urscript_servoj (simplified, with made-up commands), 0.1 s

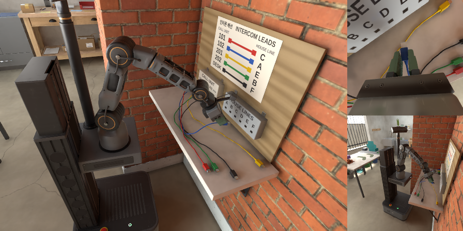R joints 19 9 111 4 22 -7, 544 -159 118, 59 -17 -79, -27 -96 1, 17. Torso joints 399. Base. Camera 116 -806 679, 24 77 -59, 96 -26 5
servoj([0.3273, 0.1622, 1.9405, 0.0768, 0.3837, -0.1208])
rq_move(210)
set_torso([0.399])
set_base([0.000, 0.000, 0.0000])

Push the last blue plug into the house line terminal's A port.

servoj([0.2519, 0.1206, 1.9916, 0.3300, 0.4082, -0.4686])
rq_move(255)
